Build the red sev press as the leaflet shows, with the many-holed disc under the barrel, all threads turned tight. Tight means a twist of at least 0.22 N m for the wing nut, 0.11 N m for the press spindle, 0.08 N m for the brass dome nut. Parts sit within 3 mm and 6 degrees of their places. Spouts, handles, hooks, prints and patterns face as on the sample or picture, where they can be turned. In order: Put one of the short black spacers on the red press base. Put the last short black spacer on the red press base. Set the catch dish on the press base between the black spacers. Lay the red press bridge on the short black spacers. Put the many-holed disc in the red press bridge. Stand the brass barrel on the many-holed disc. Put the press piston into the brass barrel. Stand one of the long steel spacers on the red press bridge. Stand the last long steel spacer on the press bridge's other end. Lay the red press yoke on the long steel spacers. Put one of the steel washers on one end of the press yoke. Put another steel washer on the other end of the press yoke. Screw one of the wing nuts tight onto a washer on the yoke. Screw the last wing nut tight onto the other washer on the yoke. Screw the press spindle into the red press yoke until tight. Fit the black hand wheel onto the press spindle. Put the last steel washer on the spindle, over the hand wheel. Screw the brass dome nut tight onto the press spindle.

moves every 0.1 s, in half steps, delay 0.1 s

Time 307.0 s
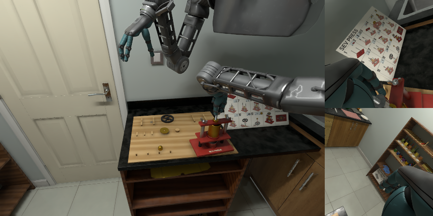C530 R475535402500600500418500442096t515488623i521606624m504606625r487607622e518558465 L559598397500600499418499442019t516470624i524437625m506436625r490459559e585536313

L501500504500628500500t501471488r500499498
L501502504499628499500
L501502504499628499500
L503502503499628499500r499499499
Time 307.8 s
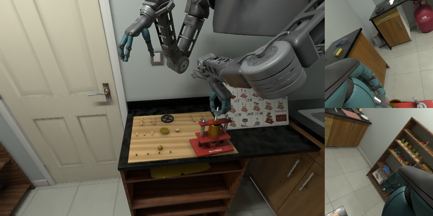C530 R475535402500600500418500442096t515488623i521606624m504606625r487607622e518558465 L559598396499600500458500591017t522469624i523436625m505437624r490457556e558530336

L500500500499614501500
L504500504500594500500t489474489m501512495e430418536
L507500502499562499500e431410543
L510500499499530499500t486478490m501514494
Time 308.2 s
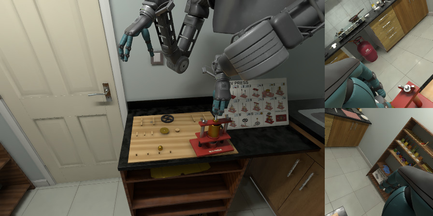C530 R474535402500600500418500442096t515488623i521606624m504606625r487607622e518558465 L557598396498600499522501598011t523465623i523441624m505435625r490457556e546517343

L513500499500508497500
Lt485479490i499508497
hold
Lt484479490
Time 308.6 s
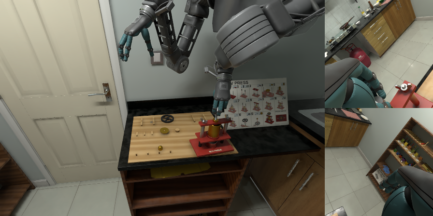C530 R474535402500600500418500442096t515488623i521606624m504606625r487607622e519558465 L557598396499600499524501597011t523464623i523442624m506435625r490457555e545515344

Lt487480491i499507497
Lt494491497i500503499m500507498
Lt500501500i500499500m500499500
L511500498t499502500i500498500m500498500
Lt498504500i499496500m500496500
Lt494510501i500492501m500493500r500501503
Lt490511501i500491501m500495500r500501505
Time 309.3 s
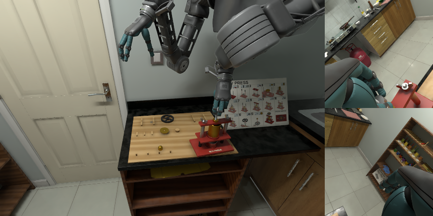C530 R475535402500600500418500442096t515488623i521606624m504606625r487607622e519558465 L558598396499600499525501597019t525469623i523437624m506432625r490457556e545515344

Lt489510501i500491501m501499501r500501505
Lt494505500i500496500m501501500r500501505
Lt498500500i500499500r500501505
Lt501498500i500501500r500501504
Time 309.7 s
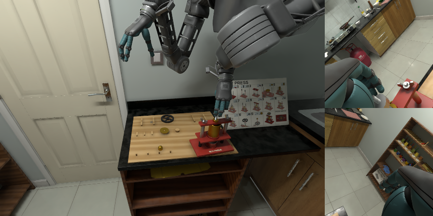C530 R475535402500600500418500442096t515488623i521606624m504606625r487607622e519558465 L559598396500600499525501597036t514479624i524428625m506429625r490459562e545515344

hold
Lr500501501
hold
L500490500
L500476500
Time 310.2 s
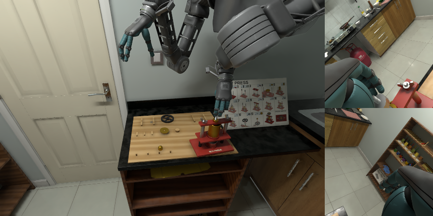C530 R475535402500600500418500442096t515488623i521606624m504606625r487607622e519558465 L559598396500600499525501597033t515477624i523429625m506429625r490460566e545514344

L500466500
L500464500
L500472500e500496492
L500486500
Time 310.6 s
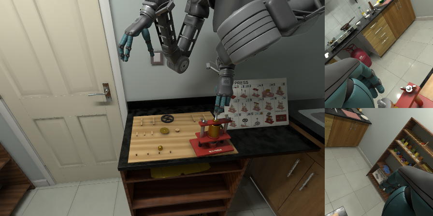C530 R475535402500600500418500442096t515488623i521606624m504606625r487607622e519558465 L559591396499600499525501597033t515477624i523429625m506429625r490460566e544512342

hold
hold
B501499500
B505497497
B514492492
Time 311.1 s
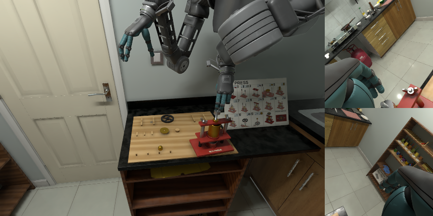C530 R474535402500600500418500442096t515488623i521606624m504606625r487607622e518558465 L559590396500600499525501597033t515477624i523429625m506429625r490460566e544512342

B525486486
B535480482
B544476477
B552473473
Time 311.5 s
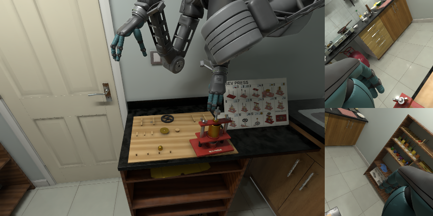C530 R462535405500600499416500446096t515488623i521606624m504606625r487607622e506558467 L545590396500600499529501596033t515477624i523429625m506429625r490460566e525512343

B558471470
B562470469
B564470468
B565472467
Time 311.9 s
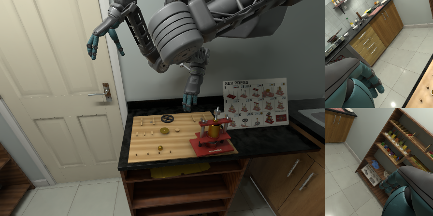C530 R434535412500600499412500453096t515488623i521606624m504606625r487607622e483558470 L517590396499600499537501593033t515477624i523429625m506429625r490460566e492512345

B564474468
B560477470
B555481473
B548485476
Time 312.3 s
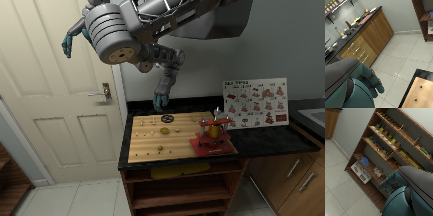C530 R407535420500600499408500461096t515488623i521606624m504606625r487607622e461558472 L488590397499600499545501589033t515477624i523429625m506429625r490460566e459512347

B539488481
B529491486
L503500500 B518495491
hold
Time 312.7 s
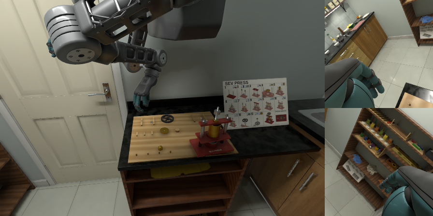C530 R392535424500600499406500466096t515488623i521606624m504606625r487607622e450558473 L471590397499600499549501587033t515477624i523429625m506429625r490460566e443512348

hold
hold
hold
hold
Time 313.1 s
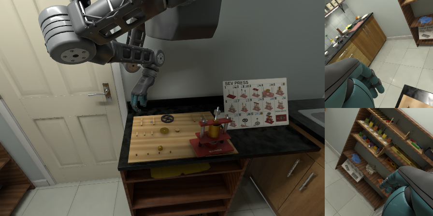C530 R391535425500600499406500466096t515488623i521606624m504606625r487607622e450558473 L471590397499600499550501587033t515477624i523429625m506429625r490460566e443512348

hold
L500506500500486500500t500508500i500493500m500492500e511524488
L500516500500468500500t500520500i500481500m500480500e528556472
L500530500500444500500t500530500i500471500m500470500e544580463
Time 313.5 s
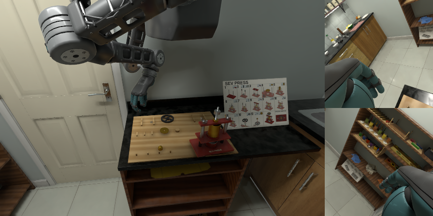C530 R391535425500600500406500466096t515488623i521606624m504606625r487607622e450558473 L471591397499600499544501590042t515482624i524424625m507424625r490460566e445517346

L500540500500424500500t500526499i500474499m500474500e551578467
L500544500500412500500e554574470
L503546506500408500500e561572472
L510548520500406500500e564570488
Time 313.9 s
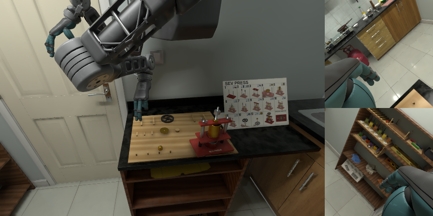C530 R391535425500600499406500466096t515488623i521606624m504606625r487607622e450558473 L471599397500600499492501600096t515511623i524395624m507395625r490460566e456533339

L519548539500408500500e563564508
L529546560500408500500e567564523
L536546573501408501500e571562531
L538546579501408501500e569554532
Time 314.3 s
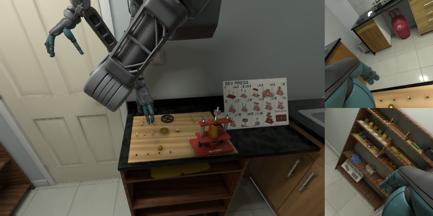C530 R391535425500600499406500466096t515488623i521606624m504606625r487607622e450558473 L476609406500600499433501574096t515511623i524394624m507394625r490460566e470546343

L537546580501408501500
L537546577500408500500
L538546579500408500500
L538546579501408501500
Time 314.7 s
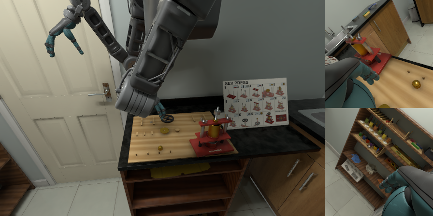C530 R391535425500600500406500466096t515488623i521606624m504606625r487607622e450558473 L484618422500600498402501518096t515511623i524394624m507394625r490460566e483554348

L537546580500408503500
L537546580501408501500
L537548580501406501500
L538546579503406503500
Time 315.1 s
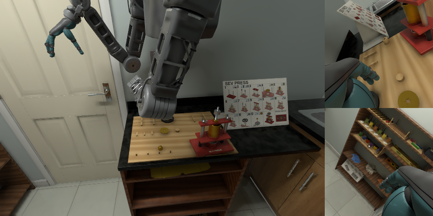C530 R391535425500600500406500466096t515488623i521606624m504606625r487607622e450558473 L492628438501600498411500455096t515511623i524394624m507394625r490460566e499560350

L538546579501408504500
L535544578501410504500
L533542575503414503500
L527532559503432503500
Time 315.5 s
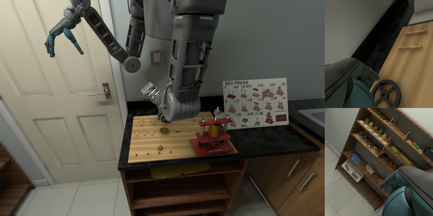C530 R391535425500600499406500466096t515488623i521606624m504606625r487607622e450558473 L500638454501600498456499410096t515511623i524394624m507394625r490460566e517562356

L519520542503454503500
L506508522501476504500
hold
hold
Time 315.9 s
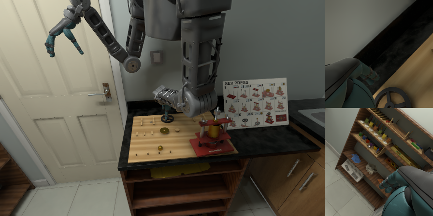C530 R391535425500600499406500466096t515488623i521606624m504606625r487607622e450558473 L504641461500600500483500401096t515511623i524394624m507394625r490460566e526561360

hold
L499508501
L499520501
L499534501
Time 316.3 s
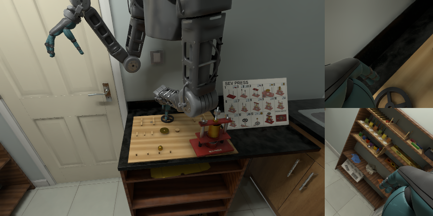C530 R391535425500600499406500466096t515488623i521606624m504606625r487607622e450558473 L504642461500600500483500401096t515511623i524394624m507394625r490460566e525561360

L499540501
L499532501
L500520500t500491501i500507501m500506500
L501510499i500508501m500511500
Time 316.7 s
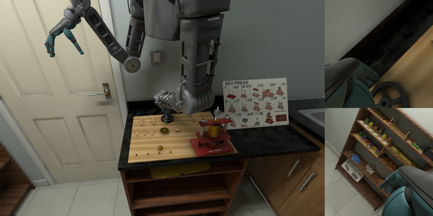C530 R391535425500600500406500466096t515488623i521606624m504606625r487607622e450558473 L503649462499600500483500401096t515511623i524395624m507394625r490460566e523561363

L501504501i500507500m500505500
Lt500496500i500505500m500505500
Lt500495501i500501501m500502500
Lt500488501i500504501m500505500r500499498
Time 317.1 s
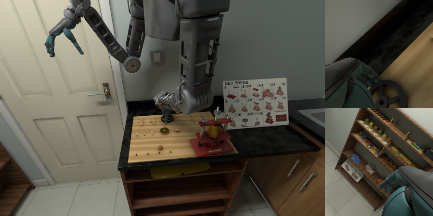C530 R391535425500600499406500466096t515488623i521606624m504606625r487607622e450558473 L503650462499600500483500401085t515503624i524403625m506403625r490460566e523561363

L500500500t500481502i500508502m500507501r500500497
Lm500508500r500500497
Lt501482501i499510501m500510500r500500497
Li499511501r500500497
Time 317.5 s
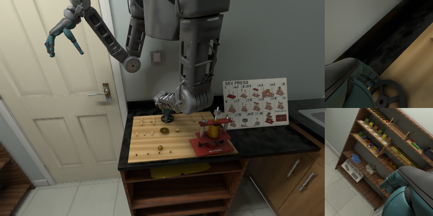C530 R391535425500600499406500466096t515488623i521606624m504606625r487607622e450558473 L503650462499600500483500401083t515500625i524402626m507403625r490460562e523561363

Lr500500497
Li499510501r500499497
L500490500
L501476499i499509501r500499498
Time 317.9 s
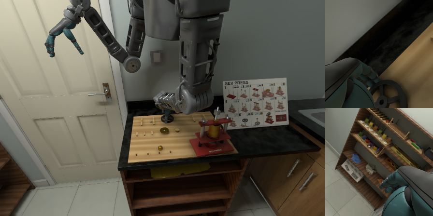C530 R391535425500600499406500466096t515488623i521606624m504606625r487607622e450558473 L503650462499600500483500401083t515501625i524404626m506404625r490459559e523561363

L503448495500498500500
L511428488500496500500r500499498
L527420470500492500500
L542424451500486500500
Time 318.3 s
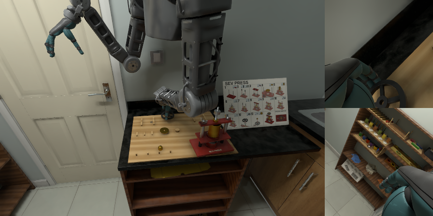C530 R391535425500600499406500466096t515488623i521606624m504606625r487607622e450558473 L505639460500600500485500401083t515501625i524404626m506404625r490458556e529561356

L553428439500482500500
L556430436500482500500e589472431
L557432435500482500500
L557432435500482500500
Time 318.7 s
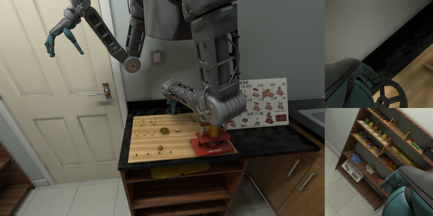C530 R391535425500600499406500466096t515488623i521606624m504606625r487607622e450558474 L516624449500600501497501400083t515501625i524404626m506404625r490458556e547556341

L557432435500482500500
L557432435500482500500
L557432435500480500500
L557434435499480501500
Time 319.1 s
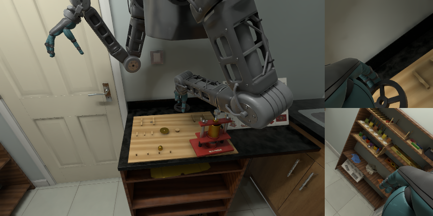C530 R391535425500600499406500466096t515488623i521606624m504606625r487607622e450558474 L527610435500600502510502400083t515501625i524404626m506404625r490458556e562544326

L557432435499482501500
L559432434499482499500
L559432434499482499500
L557434435500480500500
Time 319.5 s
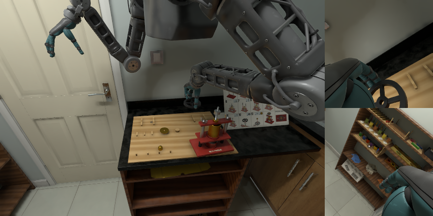C530 R391535425500600499406500466096t515488623i521606624m504606625r487607622e450558474 L539595422501600502523502403083t515501625i524404626m506404625r490458556e573526312

L559438434499480501500e514402426
L560448432499480501500e487418420
L562472431500480500500e465438422
L560498432501480501500e461450433
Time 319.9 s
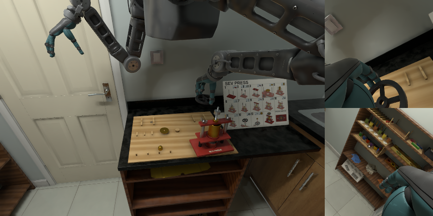C530 R391535425500600499406500466096t515488623i521606624m504606625r487607622e450558473 L551583408501600502536502407083t515501625i524403626m506404625r490458556e571509296

L547512444500484500500
L533512462500488500500
L515508481
hold
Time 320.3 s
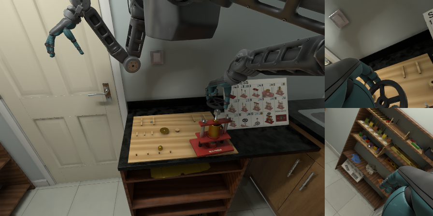C530 R391535425500600499406500466096t515488623i521606624m504606625r487607622e450558473 L560585398501600502546502411083t515501625i524403626m506404625r490458556e567503290

hold
hold
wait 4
L501502501499500501500
L501506501
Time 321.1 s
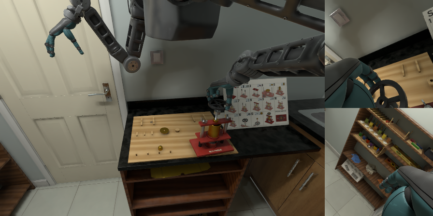C530 R391535425500600499406500466096t515488623i521606624m504606625r487607622e450558473 L561585397501600502546501411083t515501625i524403626m506404625r490458556e568504290

L501508501
L500510500
L500512500
L500512500
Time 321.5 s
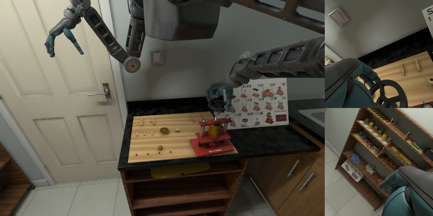C530 R391535425500600499406500466096t515488623i521606624m504606625r487607622e450558473 L561587398500600501546501411083t515501625i524403626m506404625r490458556e568505291

L500510500t502481501r500499500
L500506500
hold
hold
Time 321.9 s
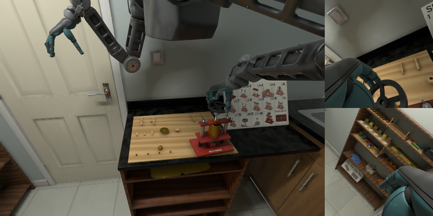C530 R391535425500600499406500466096t515488623i521606624m504606625r487607622e450558473 L561589398500600501546501411083t516501625i524403626m506404625r490457556e568505291

hold
L500504500
L500508500
L500514500
L500516500
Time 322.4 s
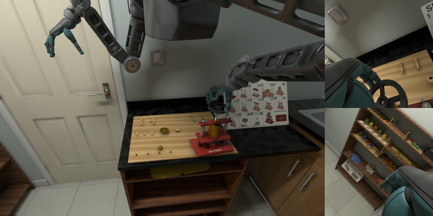C530 R391535425500600499406500466096t515488623i521606624m504606625r487607622e450558473 L561590398500600502546501411083t516501625i524403626m506404625r490457556e568506292

L500514500t500482500
L500510500t500486501i499507501m500507500
Lt500495500i500502500m500502500
Lt500501500i500499500m500499500
